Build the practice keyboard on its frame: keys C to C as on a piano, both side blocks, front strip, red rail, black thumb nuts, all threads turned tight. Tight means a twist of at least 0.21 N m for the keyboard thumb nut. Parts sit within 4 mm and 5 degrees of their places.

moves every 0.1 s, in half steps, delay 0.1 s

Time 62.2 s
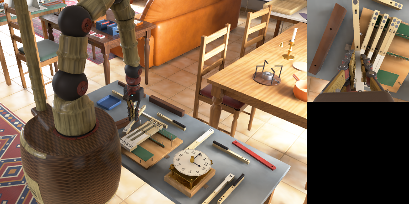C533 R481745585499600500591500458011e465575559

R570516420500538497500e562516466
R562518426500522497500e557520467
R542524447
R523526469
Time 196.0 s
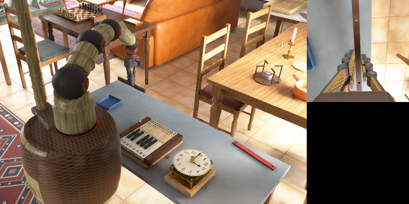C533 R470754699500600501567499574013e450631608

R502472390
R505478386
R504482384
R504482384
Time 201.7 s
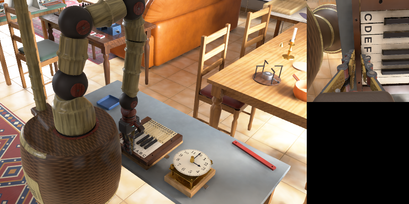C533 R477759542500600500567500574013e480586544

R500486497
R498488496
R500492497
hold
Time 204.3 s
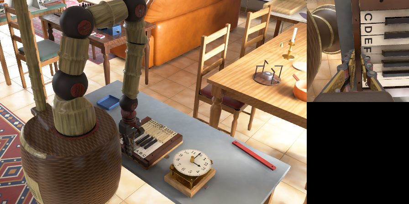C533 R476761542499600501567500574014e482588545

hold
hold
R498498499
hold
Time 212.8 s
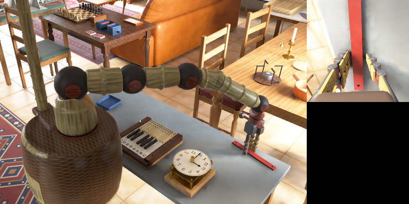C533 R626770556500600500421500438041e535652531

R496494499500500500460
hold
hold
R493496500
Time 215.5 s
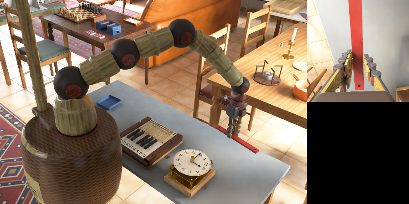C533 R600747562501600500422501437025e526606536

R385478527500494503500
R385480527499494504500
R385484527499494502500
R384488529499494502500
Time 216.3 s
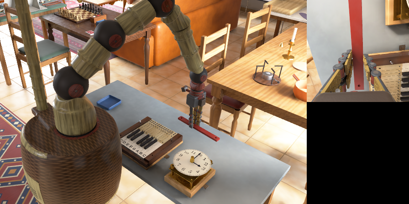C533 R553742573500600500428500431025e505582546

R387504525500494503500
R387506525502494501500
R385508524502496501500
R387508525500496503500
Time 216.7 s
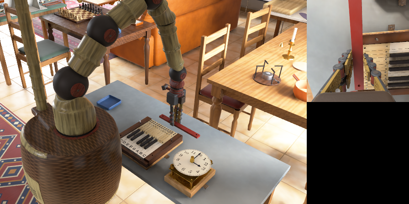C533 R529743579500600500431500428025e496577553

R393512523
R405514521
R432522514
R461526506
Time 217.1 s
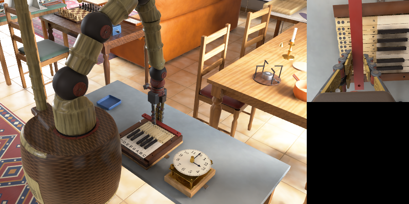C533 R506746584499600500432499426025e486576562

R484518501
hold
R501496498501500498500
hold
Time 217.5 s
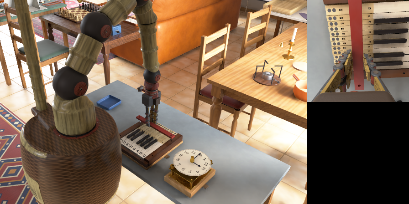C533 R501750585499600500432499426025e485579565

hold
R501496498
R504498498
R508500496497500500500
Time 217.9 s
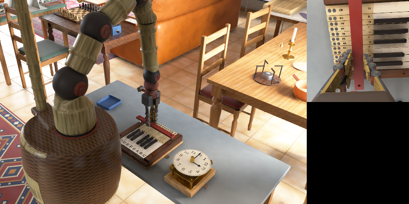C533 R501750585499600500432500426025e484579565

hold
R502498497
R498502496
R498506496
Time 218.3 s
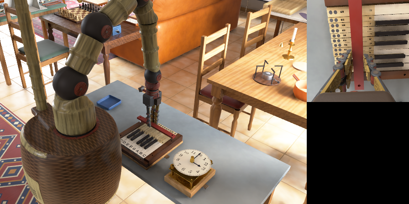C533 R502750585499600499432498426025e485580566

R498508496
R500506497
R500506497
R501506498
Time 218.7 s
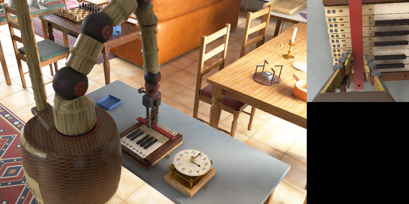C533 R502752585499600499432498426025e486581567

R501506498
R501506498
R500508497
R500508497
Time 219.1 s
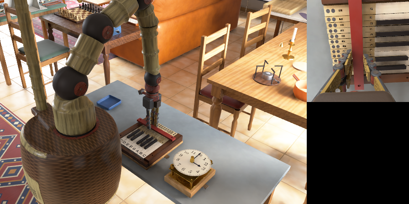C533 R502754585499600498433498426025e487583567

R498508499
R500506497
R500496497500500500500
hold
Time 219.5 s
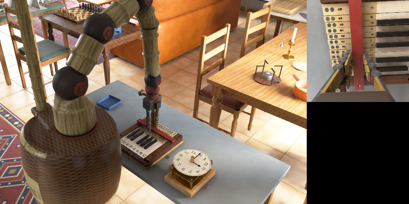C533 R502756585499600499433498426025e487585568

hold
hold
hold
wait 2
R498498496501502498500
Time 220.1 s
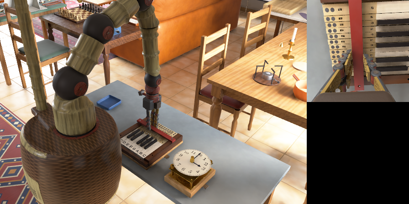C533 R502756585499600499433498426025e487584568

R498498493
R499498494500500500500
R504498495
R504496498
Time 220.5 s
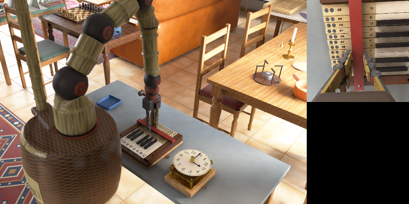C533 R502756585499600499433499426025e487584568

R503496500
R502496501
R500498503
R498498503
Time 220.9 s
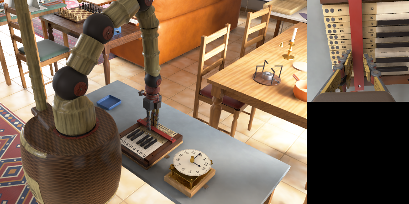C533 R502756585499600499433498426025e488584568

R496496502
R497496498
hold
R498500496
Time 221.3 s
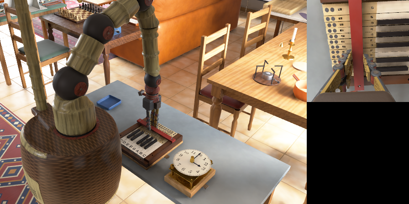C533 R502756585499600499433499426025e487584568

R500504497
hold
hold
R500498497
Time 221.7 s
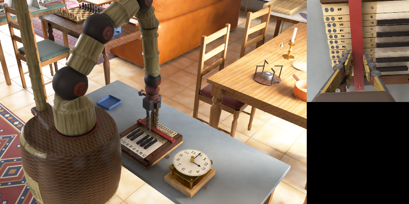C533 R502756585499600499433499426025e487585568

hold
hold
hold
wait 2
R496500495
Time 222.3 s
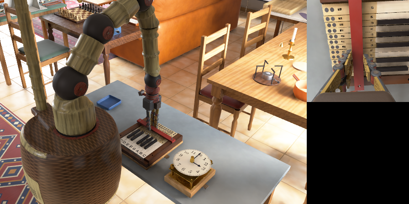C533 R502756585499600499433499426025e487585568

R495500494
R496500492
R500500493
R502498494
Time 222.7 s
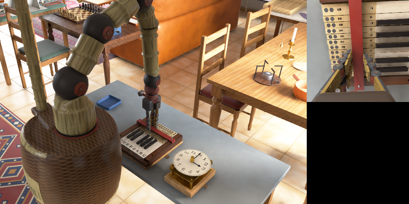C533 R502756585500600499433499426025e487585568

R504498498
R502498501
R500498503
R498498503
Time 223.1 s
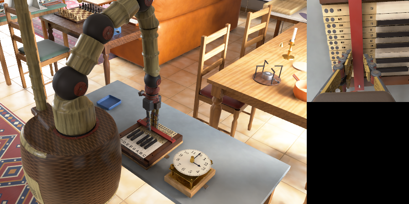C533 R502756585499600499432499426025e487585568

R495498504
R493498500
R492498497
R494498495
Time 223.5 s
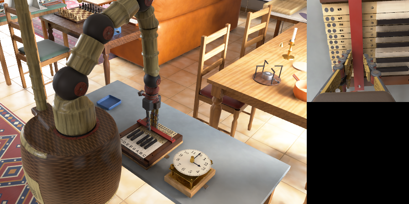C533 R502757585500600499433499426025e487585569

R496502495
R500502497
hold
hold
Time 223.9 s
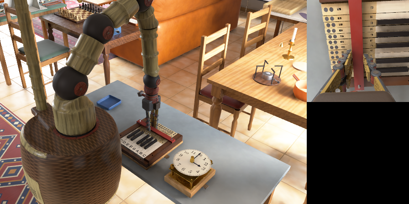C533 R502757585500600498433499426025e487585569

R500500497502500501510
R500500497502500501507
hold
hold
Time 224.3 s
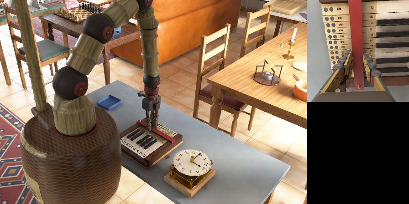C533 R502757585500600499433499426027e487585569

hold
hold
hold
hold
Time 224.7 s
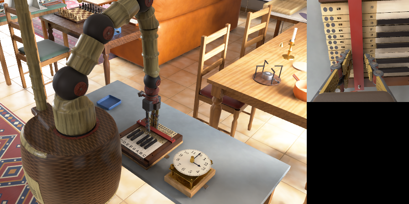C533 R502757585499600499433499426032e487586569

hold
hold
R502498497
R505498496
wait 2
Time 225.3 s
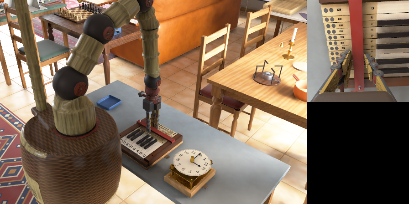C533 R503758585499600499433499426032e488586568

hold
R494476498
R486456499
R456448505500490500500
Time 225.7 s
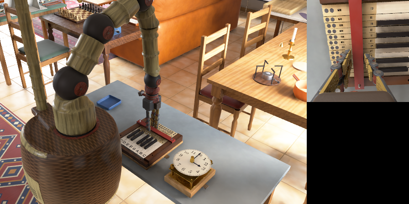C533 R502755585500600499433499426032e487585568

R422458507500476500510
R407470511500456500500
R410480513500440500500
R422486512499430502500
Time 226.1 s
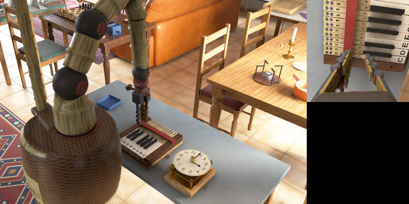C533 R487747587500600499451499413035e476576569

R430488508499428502500
R434490506500428503500
R435492507502428501500
R438496506500428500500
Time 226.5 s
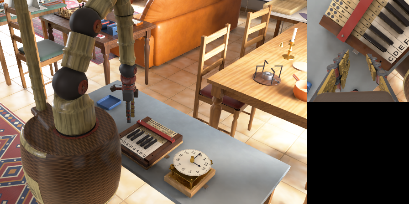C533 R472745589500600499501499400042e464573572

R440498508500428500500
R440500508502428501500
R439502505502428501500
R439504505502428501500
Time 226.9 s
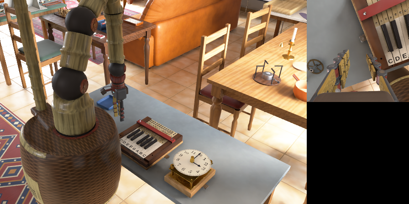C533 R459745591501600499551499414042e455572576

R438506506500430500500
R435512504500430500500
R430514503502430501500
R425516504502428501500
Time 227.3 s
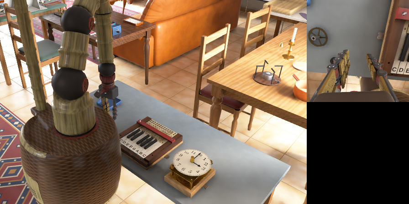C533 R446747594501600500587499451042e444573579

R419520505502432501500
R415524507502444501500
R416526505500460503500
R439532502499480502500
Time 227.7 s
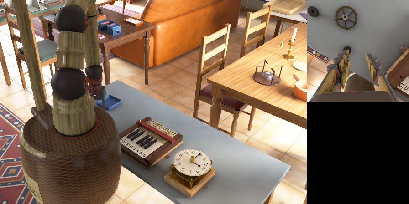C533 R429751596500600500600500494042e431577582

R466534499
R488522496
hold
hold
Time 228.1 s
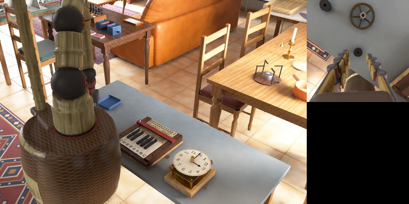C533 R422757597500600499600500500042e423583586

hold
hold
hold
R500514497
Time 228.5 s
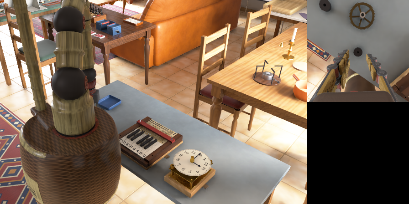C533 R422757597500600499600500499042e423583586

R500532497
R500544497
R500544500
R500538497
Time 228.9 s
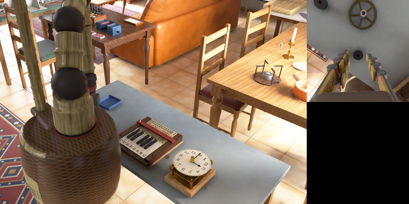C533 R422764597500600499600500499042e423589587

R500526497
R500510497
R500500497
hold
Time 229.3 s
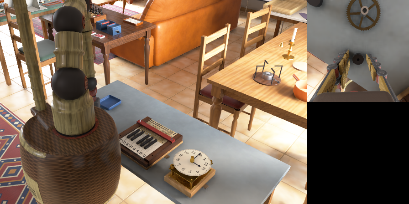C533 R422769597500600499600500499042e423596587

R500496497503500500460
R500498497503500500460
R501498496500500500460
hold
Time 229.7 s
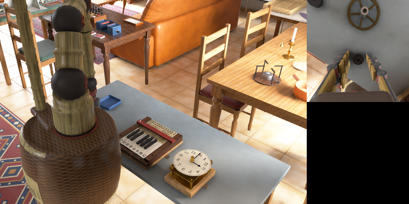C533 R422769597500600500600500499042e423596584

hold
R500498497500500500462
hold
hold
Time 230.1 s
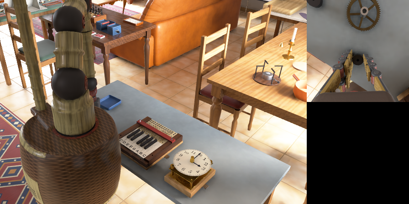C533 R422769597500600500600500499026e423596586

hold
hold
hold
hold
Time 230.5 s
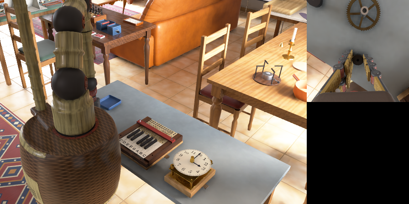C533 R422769597500600500600500499025e423596586

hold
R500496497
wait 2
R500472497
R504446498
R523422499e518430483
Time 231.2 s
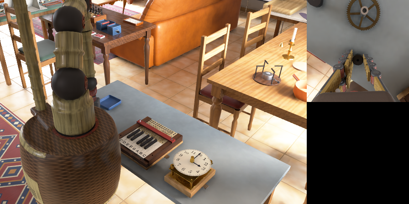C533 R422768597500600500600500499025e423594586

R544416495500496500500e535428466
R561422495500478500500
R568440498500458500500
R567464497497446500500e551476475
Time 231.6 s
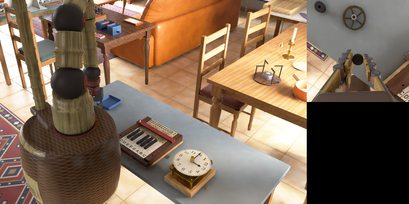C533 R430752597500600501600500506025e430579580

R559474501500442500500e544486478
R551482498498438499500e536492485
R548482499501438498500e533494489
R547486497501438498500e532498494
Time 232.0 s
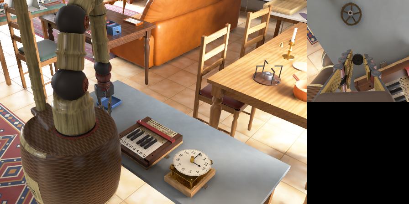C533 R443746597499600500589501545025e439575575

R547488497501438498500e530498493
R547490497500438497500e529500494
R544490498498440499500
R543490499500440500500
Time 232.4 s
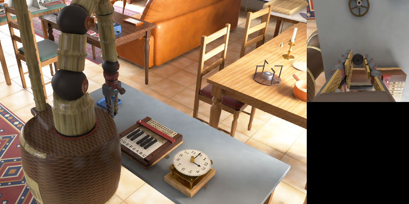C533 R452744597499600500560500580025e446573572

R543492499500438500500
R545496496501438498500
R547496497501440498500
R547498497501440498500
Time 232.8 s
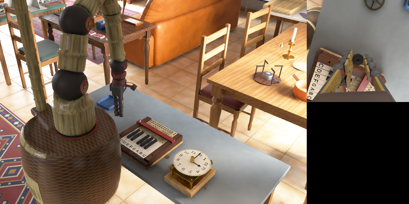C533 R462743597499600500520501598025e452573570

R548498499500438497500
R552502496498438499500
R558504498500440500500
R567508497500446500500
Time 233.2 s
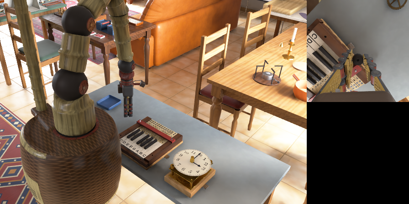C533 R472744598499600499475501597025e459575569

R571510498501456498500
R557520497501474498500
R536526499
R512518497500498497500
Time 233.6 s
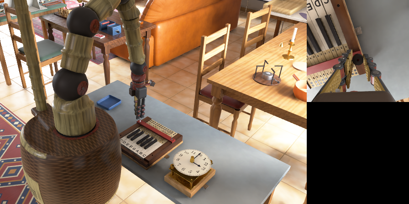C533 R486747598499600499447500584025e468579568

hold
R498496496
hold
hold
